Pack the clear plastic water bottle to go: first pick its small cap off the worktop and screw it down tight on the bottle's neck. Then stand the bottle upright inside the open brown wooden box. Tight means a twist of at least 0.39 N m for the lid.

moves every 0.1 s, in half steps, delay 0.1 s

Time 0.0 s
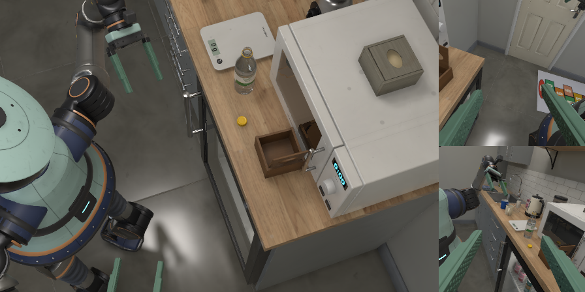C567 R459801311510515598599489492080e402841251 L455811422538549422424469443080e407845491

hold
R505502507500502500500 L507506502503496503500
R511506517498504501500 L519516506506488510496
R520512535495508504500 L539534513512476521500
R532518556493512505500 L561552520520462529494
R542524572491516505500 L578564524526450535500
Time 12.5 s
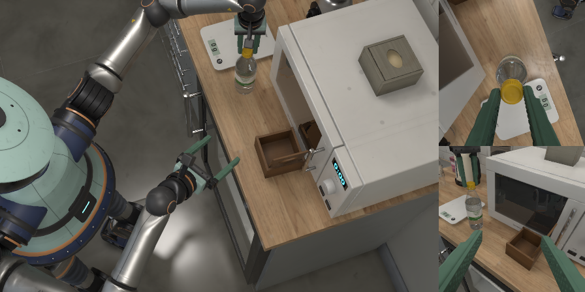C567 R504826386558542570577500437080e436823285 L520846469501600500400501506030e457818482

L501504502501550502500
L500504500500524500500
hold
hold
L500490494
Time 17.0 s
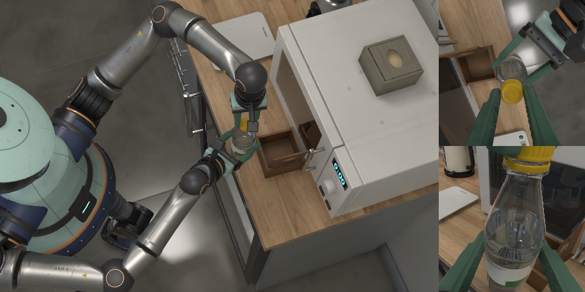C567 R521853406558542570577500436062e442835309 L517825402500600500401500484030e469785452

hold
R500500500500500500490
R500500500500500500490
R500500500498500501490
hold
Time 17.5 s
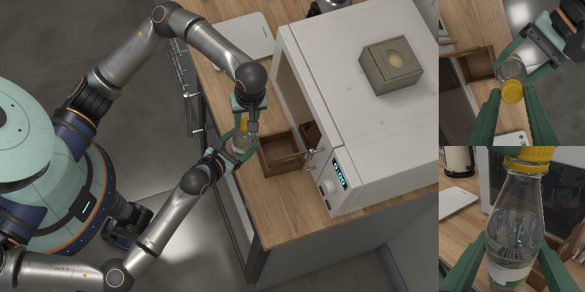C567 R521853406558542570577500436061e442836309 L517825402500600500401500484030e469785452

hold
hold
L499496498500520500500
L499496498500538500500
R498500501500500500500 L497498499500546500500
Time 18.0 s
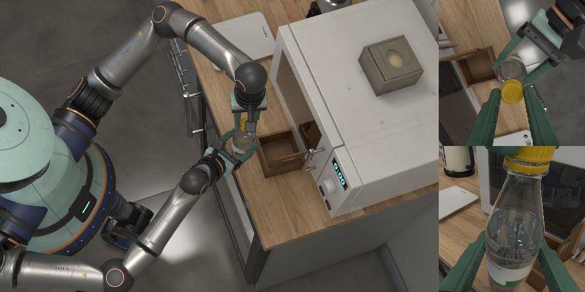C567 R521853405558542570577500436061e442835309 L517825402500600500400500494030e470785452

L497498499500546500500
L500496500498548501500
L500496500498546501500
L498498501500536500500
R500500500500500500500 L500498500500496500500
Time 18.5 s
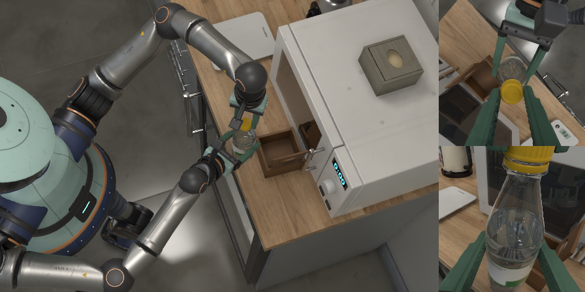C567 R521853405559542569576500435061e442835309 L518825402500600500405500533031e471787453

hold
hold
hold
L500496500
R500498500499504498519
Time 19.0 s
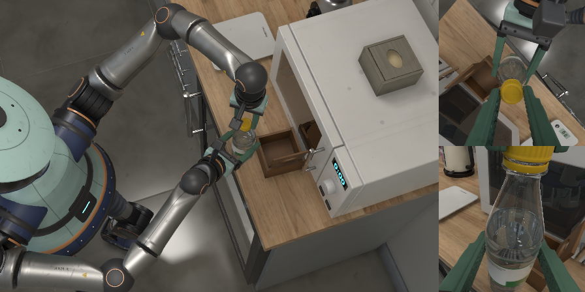C567 R521853405558542570577500436061e442835309 L517825402500600500405500530030e471787453

hold
hold
R502500499
R499500498500500500500
R495496491
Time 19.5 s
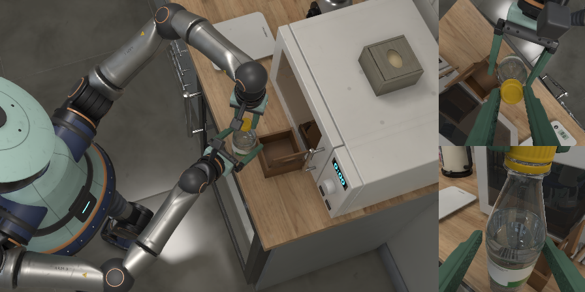C567 R521853405559542569576499435080e442835309 L518825402500600500404500528030e471787453

R487490483
R473480468
R456470453
R441464441
R431460437
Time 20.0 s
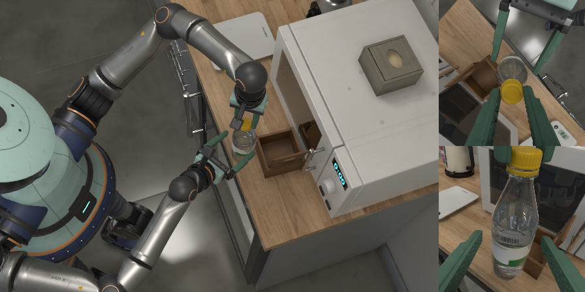C567 R514848397559542569576499435080e441834300 L518825402500600500404500528030e471787453

R430464445 L500488500
R432468455 L505476502
R446478469 L522462507
R463486482 L544456513
R480494493 L567466517
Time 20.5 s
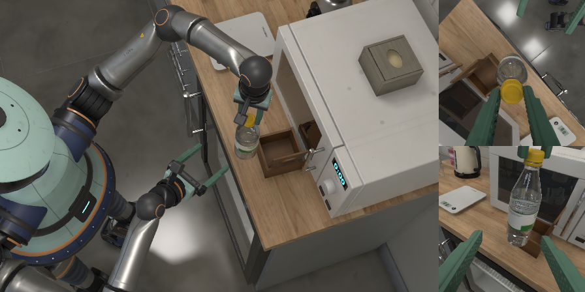C567 R497840385559542569576499435080e434833282 L521819403500600500404500528030e471786450

L583482522
L586500523
L576522520
L558532517
L531532509
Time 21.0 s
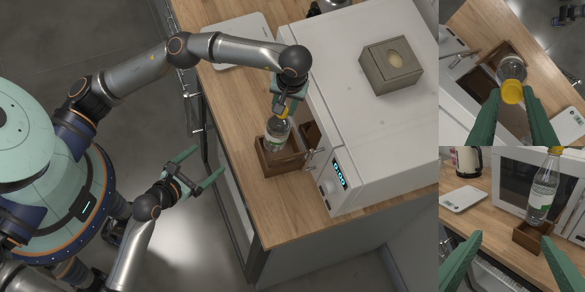C567 R495839384559542569576499435080e434832280 L542820409500600500404500528030e479787433

L512522504
hold
L500498500
hold
hold
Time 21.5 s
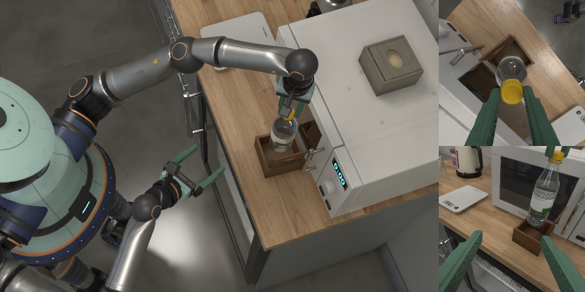C567 R495839385559542569576499435080e434832280 L545824410500600500404500528030e481790431

hold
L498506501
L498518501
L500534500
L499546498
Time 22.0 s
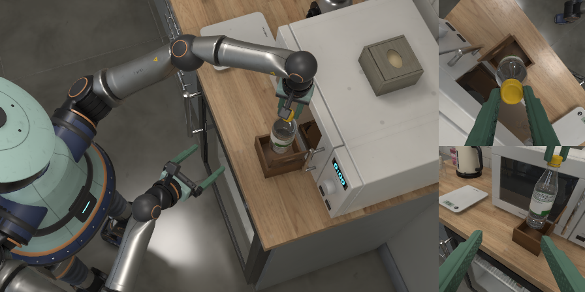C567 R495839385559542569576499435080e434832280 L544827410500600500404500528030e481791433

L499558498e499514532
L498558501e500514528
Re499492498 L498550501e502516523
L500538500e502514516
L500522500e501508508
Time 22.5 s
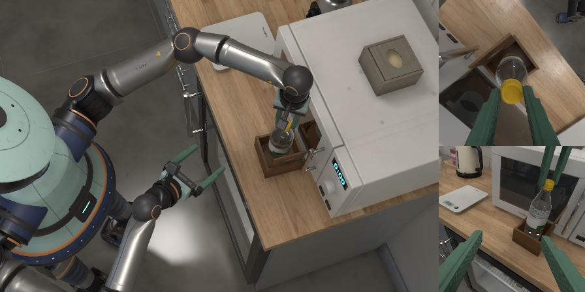C567 R495839385559542569576499435080e434832280 L544842409500600500404500528030e481795441

L498512501e500504504
L497504499
L499500498
hold
hold
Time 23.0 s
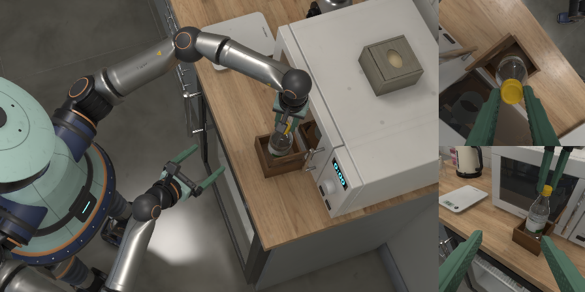C567 R495839385559542569576499435080e434831280 L544846409500600500404500528030e481797443

hold
L498500501
L498502501
L500496500
hold
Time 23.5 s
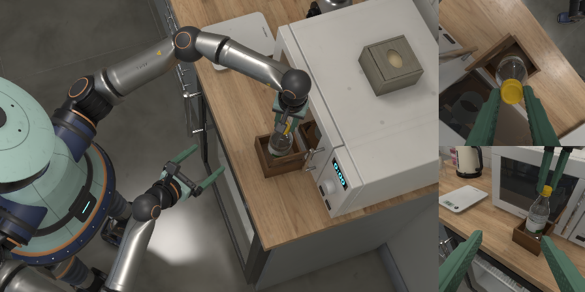C567 R495839385559542569576499435080e434831280 L544846409500600500404501528030e481797443

hold
hold
hold
hold
L500500500500500500513
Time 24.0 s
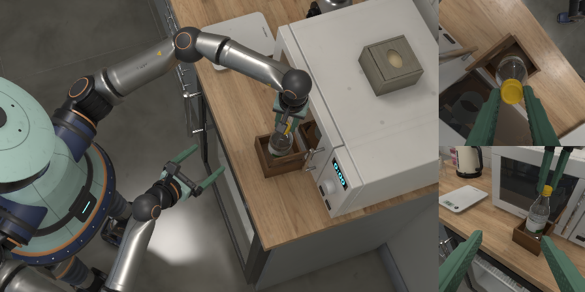C567 R495839385559542569576499435080e434831280 L544846409500600500404500528030e481797443

hold
L498500501
hold
hold
L500494500
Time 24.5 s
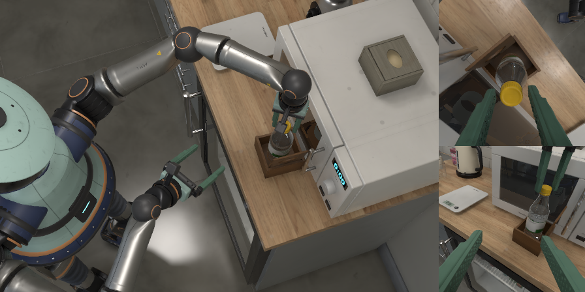C567 R495839385559542569576499435080e434831280 L544846409500600500404500528043e481797443

L500484500499500498500
L490468502498502490500
L477456502498500479500
L461456504497500471500
L445464506498500467500
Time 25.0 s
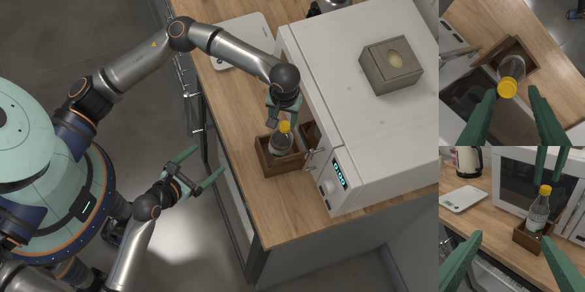C567 R495839385559542569576499435080e434831280 L541838410511599499405511529043e478794448

L436472505497500465500
L427480504495500464500
L429488504496500467500e459546571
L448494503498500477500
L471498503499500487500
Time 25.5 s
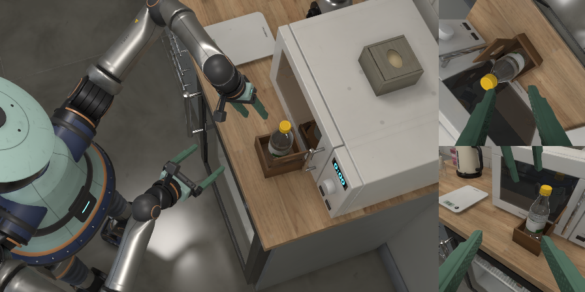C567 R495839385559542569576499435080e434831280 L523831411543590496414543527043e464800471

L487500501
L496500500
hold
hold
hold
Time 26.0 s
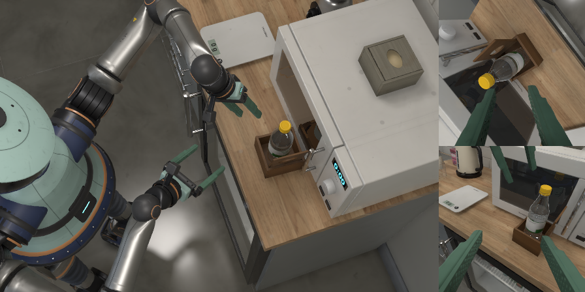C567 R495839385559542569576499435080e434831280 L521831412546589496415546527043e462803474

hold
hold
hold
hold
hold
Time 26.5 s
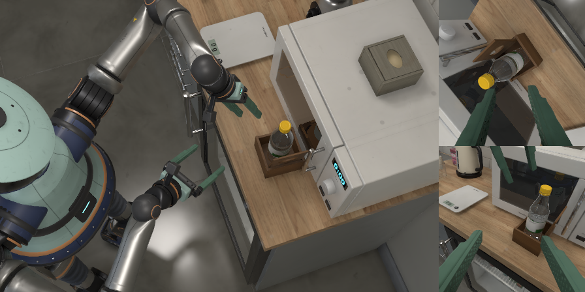C567 R495839385559542569576499435080e434831280 L521831412546589496415545527043e462803474

done
